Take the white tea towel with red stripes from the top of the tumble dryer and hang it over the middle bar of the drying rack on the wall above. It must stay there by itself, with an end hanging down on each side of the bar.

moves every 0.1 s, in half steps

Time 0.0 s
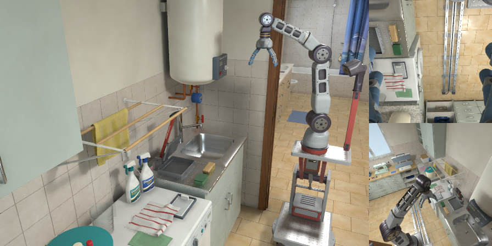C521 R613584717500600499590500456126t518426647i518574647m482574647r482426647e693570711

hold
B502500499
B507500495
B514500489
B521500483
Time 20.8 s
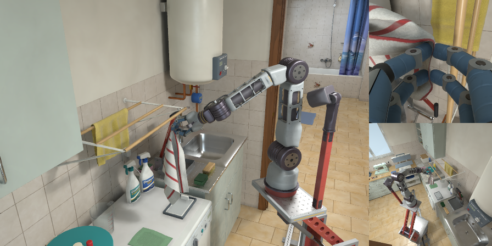C521 R484637594422550537455413521000t520495646i518509647m482505646r482491647e616570597

hold
hold
hold
hold
hold
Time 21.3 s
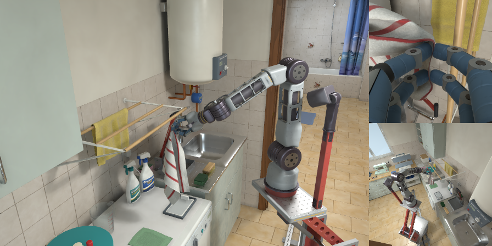C521 R484637594422550537455413521000t520495646i518509647m482505646r482491647e616570597

hold
hold
R500488500502500504500
R500474500504500507500
R502448499505500509500
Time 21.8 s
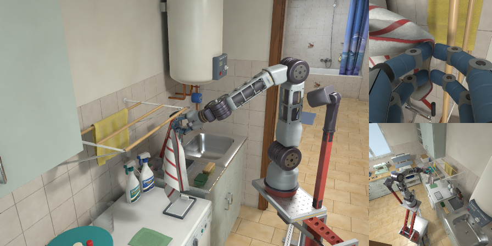C521 R484633594420547538458412520000t520495646i518509646m482505646r482491647e617570597

R500424500505500509500
R502402499505500509500
R500392500505502509500
R499384498505500509500
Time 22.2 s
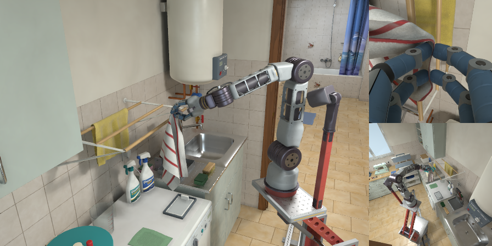C521 R484616594418542539462409518000t520495646i518509646m482505646r482491647e622570599

R500384500505500509500
R501384502504500512500
R500386500504500512500
R500386500505500509500
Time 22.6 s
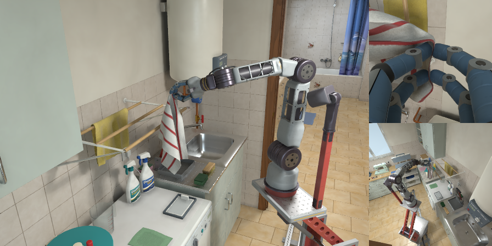C521 R484589594415534540469406515000t520495646i518509646m482505646r482491647e625570600

R500384500505500509500
R500384500505502509500
R499386498505502511500
R499386498505500511500
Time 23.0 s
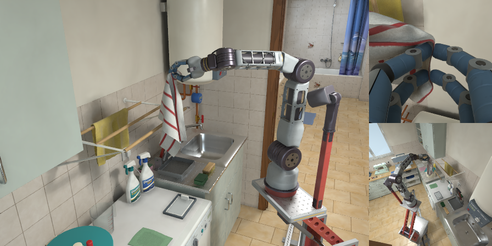C521 R484565594413528542475404512000t520495646i518509646m482505646r482491647e624570600

R498384501505500511500
R496384504505500509500
R489388505503500510500
R479400511504500512500
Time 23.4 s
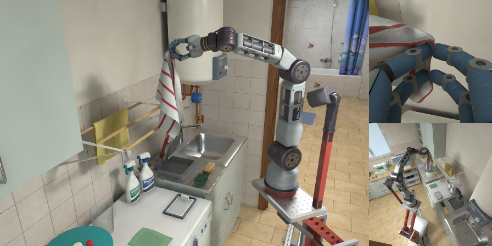C521 R482542595412522542481402510000t520495646i518508646m482505646r482491647e618570598

R465416515505500511500
R451442523505500511500
R440466528505500509500
R435486531
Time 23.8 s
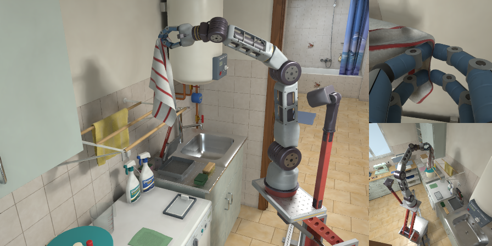C521 R472531599411515543486401506000t520495646i518508646m482505646r482491647e607570595

R433496532
R434500533
R436500533
R437502530
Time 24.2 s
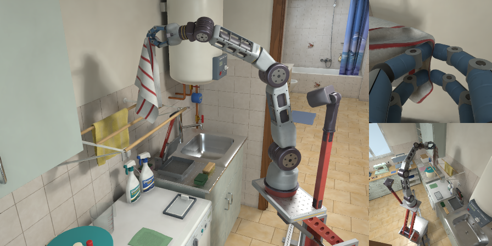C521 R458531606411515543487401506000t520495646i518508646m482505646r482491647e594572593

R439502526
R449500524
R463502519
R477510512500500500500
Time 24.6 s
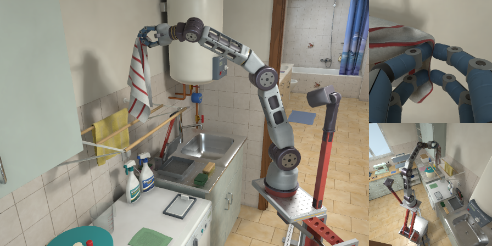C521 R449531610411515542487401506000t520495646i518508646m482505646r482491647e583575593

R488522506499500498500
R495542503497500495500
R496562502495500491500
R496582502494500488500
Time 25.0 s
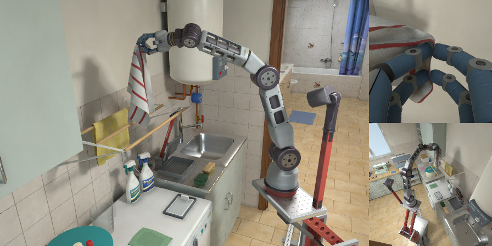C521 R447541611411520542482402508000t520495646i518508646m482505646r482491647e584575594

R496596502492500484500
R495606503491500482500
R493610504491500482500
R495610503491500482500
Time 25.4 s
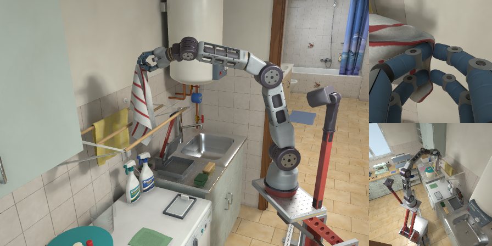C521 R446563612415532541471405514000t520495646i518509646m482505646r482491647e588573595

R493606504491500482500
R485596505493500481500
R477582512493500481500i500459471
R468566516493500486500
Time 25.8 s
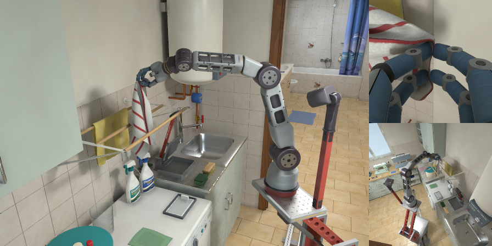C521 R443582613419545539460411519000t520495646i518509646m482505646r482491647e586574595

R459554521495500491500
R449540524497500495500t499529481
R442528527498500496500
R438518529
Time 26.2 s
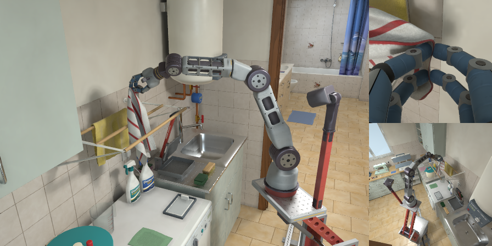C521 R432590618421548538456412521000t520495646i518509646m482505646r482491647e576578596

R437512530499500498500
R436510533
R437512530499500498500
R438516529
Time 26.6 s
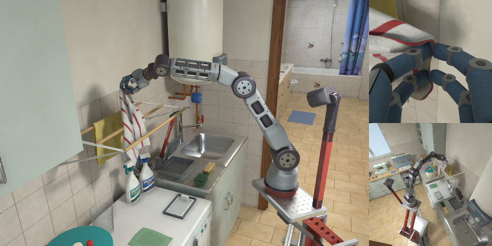C521 R420592624422550537455413521000t520495646i518509647m482505646r482491647e561585599

R438522529
R440528528502500504500
R444534526503500505500
R447540524504500507500
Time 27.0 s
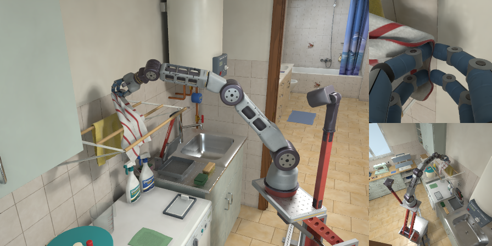C521 R408598630421548538456412520000t520495646i518509647m482505646r482491647e548594601

R449544524503500510500
R454548521503500510500
R461552520504500507500
R471550514501500502500
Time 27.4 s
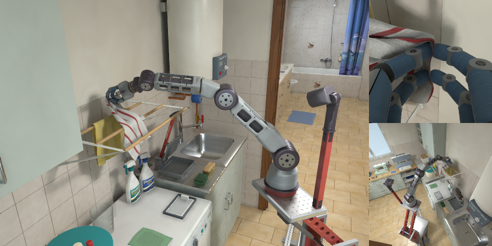C521 R398608634419543539461410518000t520495646i518509646m482505646r482491647e542600603

R484546508498500496500
R498538501495500491500
R505534497494500488500
R511530495492500484500
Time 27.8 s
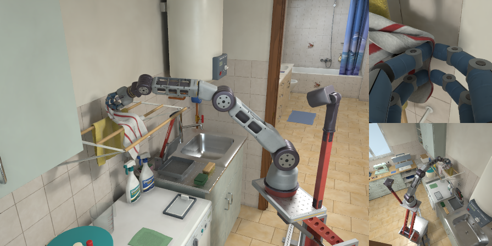C521 R398616634422549537455413521000t520495646i518509647m482505646r482491647e540603604

R514528493491500482500
R518530491491500482500
R521530492491500482500
R520530490491500482500
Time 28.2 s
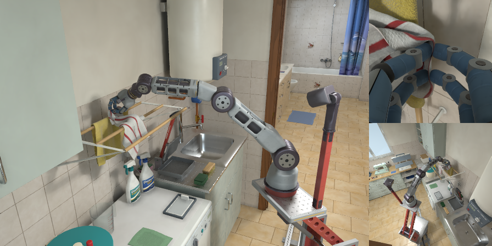C521 R402622633428561534445421526000t519495646i518509647m482505646r482491647e539604604

R520530490493500481500
R520530490494500483500
R521530492492500484500
R519528493492500484500
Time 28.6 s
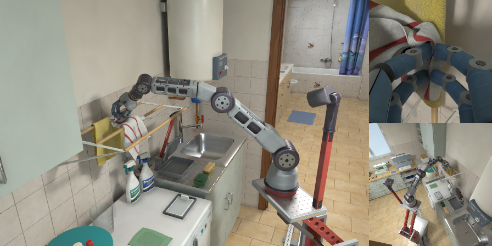C521 R406628631435569531437428530000t519496646i518509647m482505646r482491647e538604604

R514522493493500486500
R509514495
hold
hold
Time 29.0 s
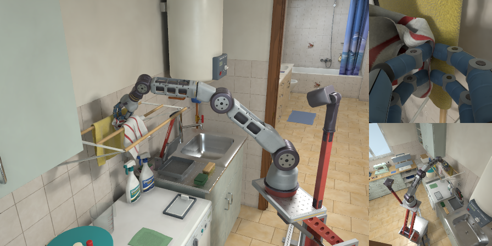C521 R408631630439574529433433532000t519496646i518509647m482505646r482491647e538605604

hold
hold
hold
hold
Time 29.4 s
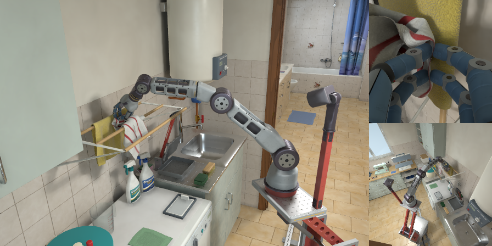C521 R408631630439574529433433532000t519496646i518509647m482505646r482491647e538605604

hold
hold
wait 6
Rt499522486i500466477m500468477r500534477
Rt499504495i500486492m500489492r500514491
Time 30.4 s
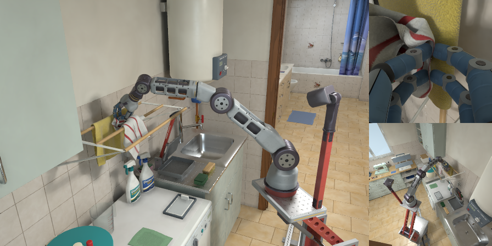C521 R408631630439574529433433532000t519496646i518509647m482505646r482491647e538605604

Rt499489500i500506499m500510499r500494498
Rt499486501i500511500m500514501r500489500
Rt499486502i500513501m500515502r500488501
Rt500493501i500509501m500510501r500491501
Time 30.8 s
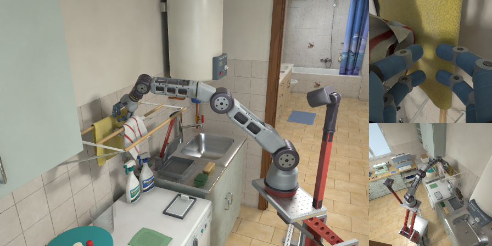C521 R408631630439574529433433532018t518482647i518517646m482516646r482484646e538605604

Rt500498500i500503500m500503500r500497500
Rt500501500
Ri500499500m500499500
hold
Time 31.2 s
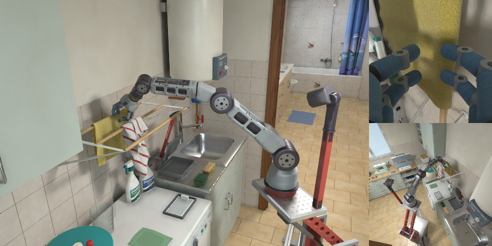C521 R408631630440574529433433532023t518481647i518520646m482520646r482480646e538605604

hold
hold
hold
hold
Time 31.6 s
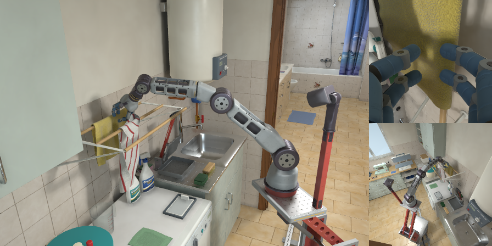C521 R408631630440574529433433532022t518481647i518519646m482519646r482480646e538605604

hold
hold
R507486496t500498500i500502500m500502500r500499500
R518470491t500494500i500506500m500505500r500495500
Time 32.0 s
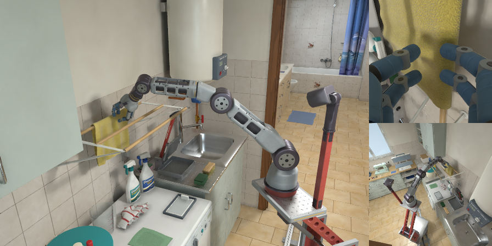C521 R408631630440574529433433532023t518481647i518519646m482520646r482480646e538605604

R529450486t500491500i500509500m500509500r500492500
R537440481t500490500i500511500m500511500r500489500
R549428477t500489500i500512500m500512500r500488500
R562424473t500490500i500511500m500511500r500489500
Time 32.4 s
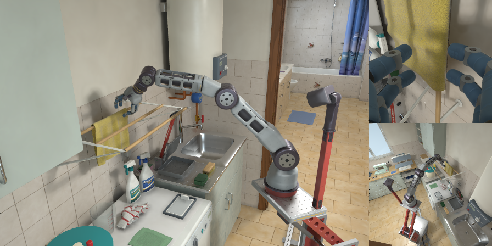C521 R416619626439574529433433532045t518469647i518530646m482530647r482470646e544598602

R571432468502500504500t500493500
R578442463504500507500
R584450457505500511500
R587456458505500511500
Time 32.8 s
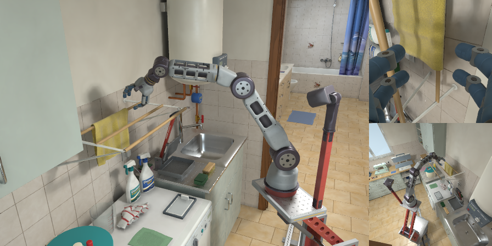C521 R431606619436570530436429530059t518463647i518537646m482537646r482463646e563584598

R590460457505500511500
R587462460505500509500
R579464462505500509500
R569468467504500507500
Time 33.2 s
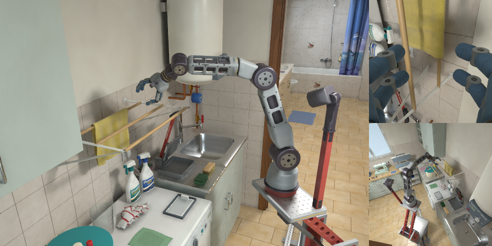C521 R447599611431565533441424528059t518462647i518537646m482537646r482463646e585575595

R554476473503500505500
R537484481502500504500
R520492490
hold
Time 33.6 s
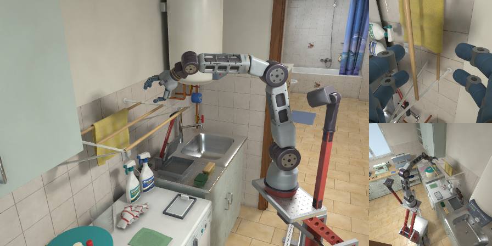C521 R457594606429561534444421526059t518462647i518537646m482537646r482463646e594572595

R500500500
hold
R502500499t500498500i500502500m500502500r500498500
R520506490t500495500i500505500m500505500r500495500
R544512480501500502500t500492500i500508500m500508500r500491500
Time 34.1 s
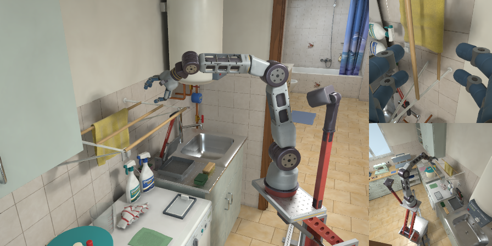C521 R458595606429562534444421526062t518461647i518539646m482539646r482461646e595572595

R570518467502500504500
R587526458502500504500r500495500
R594540455500500504500
R591554458502498504500
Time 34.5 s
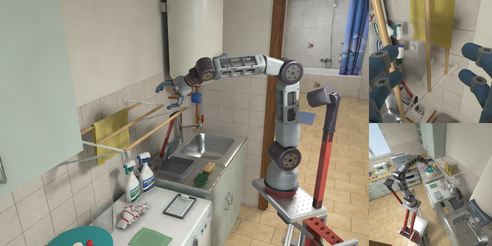C521 R475600598427559535447419525075t518454647i518545646m482545646r482454646e612570596

R573570467504494498500
R552580478506488490500
R530590489508482480500
R519596497511478472500
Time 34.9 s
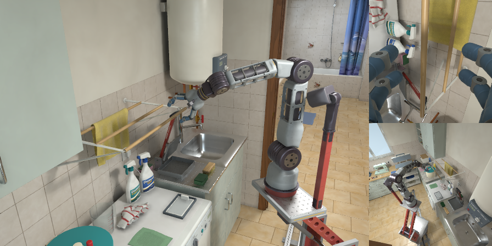C521 R487616593428561532441421517075t518454647i518545646m482545646r482454646e622570599

R508606503512476471500
R500614504511474472500
R500618504511474472500
R498618505511476474500
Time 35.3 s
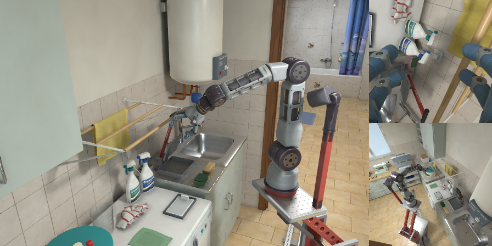C521 R488639594436572525425434499075t518454647i518545646m482545646r482454646e617570597

R500618504511476474500
R499618507511476474500
R495618507511476472500
R489616510511476472500
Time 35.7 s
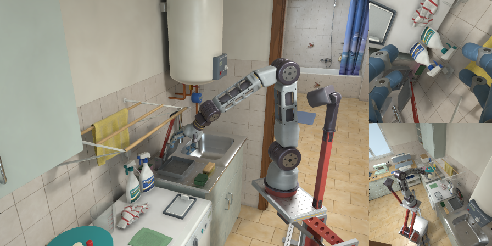C521 R487663595446581522416449481075t518454647i518545646m482545646r482454646e604570595

R482616514511474472500
R477614516511474474500
R468610521507470474500
R461606524503468476500
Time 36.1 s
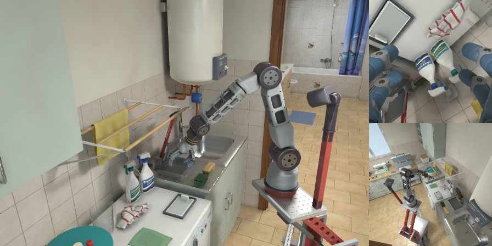C521 R483687598458589518414468461075t518454647i518545646m482545646r482454646e584575594

R453602531500466478500
R447598532500466478500
R441592534500466478500
R438588536500464478500
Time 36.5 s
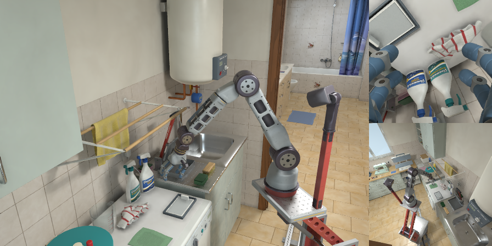C521 R473707604470595510421481442075t518454647i518545646m482545646r482454646e562585598

R434588538497464477500
R432588539497466477500
R431588537498466479500
R431586537499464480500
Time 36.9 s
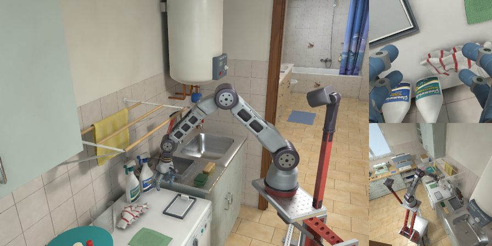C521 R459725611485599503435492424075t518454647i518545646m482545646r482454646e540602604

R436582537499466480500
R440576533499470480500
R453560526501476484500
R466544517502484490500
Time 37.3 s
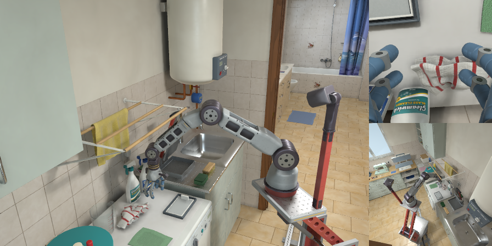C521 R448741618498600500453499412075t518454647i518545646m482545646r482454646e525623609

R482520509500492496500
R493508504
hold
hold
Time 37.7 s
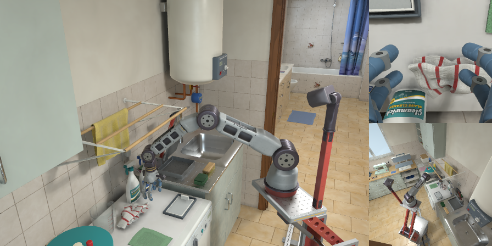C521 R445744619501600500456500410075t518454647i518545646m482545646r482454646e522628610

R500498500
hold
R503498501e499494498
Re498490496
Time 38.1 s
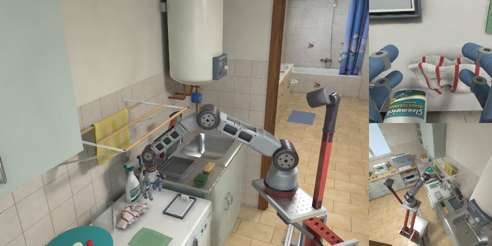C521 R446743619500600500456500410075t518454647i518545646m482545646r482454646e522628609

R500500500e496490496
Re496492496
Re497492495
R500498500e496494493
